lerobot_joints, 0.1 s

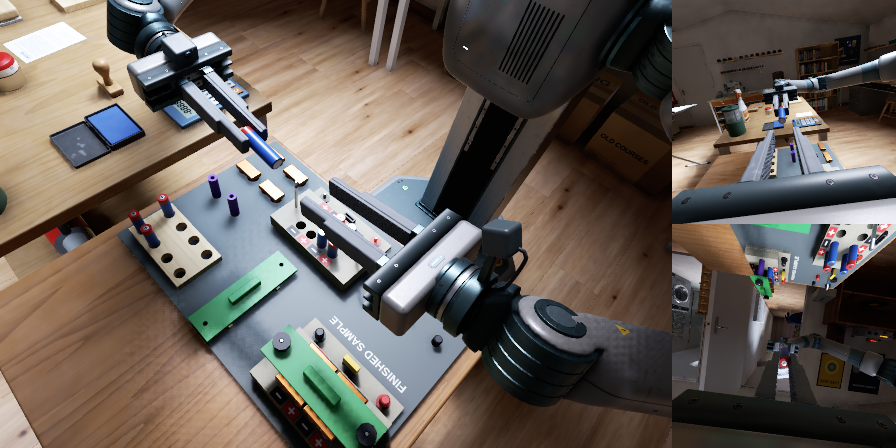R joints 72 48 -69 96 -29 50 -72, 624 -71 299, -3 99 -13, -100 -3 0, 17. L joints 73 50 -69 101 -34 44 -66, 616 65 296, 3 -99 -16, -100 -3 0, 34. Torso joints 575. Camera 825 264 662, -44 -37 -82, -73 68 8
{"right_j1.pos": 72.4, "right_j2.pos": 48.2, "right_j3.pos": -68.8, "right_j4.pos": 95.9, "right_j5.pos": -28.6, "right_j6.pos": 49.7, "right_j7.pos": -71.8, "right_grip.pos": 13, "left_j1.pos": 72.5, "left_j2.pos": 49.8, "left_j3.pos": -69.0, "left_j4.pos": 101.1, "left_j5.pos": -33.8, "left_j6.pos": 43.9, "left_j7.pos": -66.2, "left_grip.pos": 26, "t1.pos": 575.5}

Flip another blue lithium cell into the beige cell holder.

{"right_j1.pos": 67.3, "right_j2.pos": 46.4, "right_j3.pos": -64.4, "right_j4.pos": 96.7, "right_j5.pos": -24.6, "right_j6.pos": 47.2, "right_j7.pos": -76.1, "right_grip.pos": 0, "left_j1.pos": 66.5, "left_j2.pos": 46.5, "left_j3.pos": -63.9, "left_j4.pos": 101.6, "left_j5.pos": -29.5, "left_j6.pos": 39.5, "left_j7.pos": -71.5, "left_grip.pos": 26, "t1.pos": 576.0}
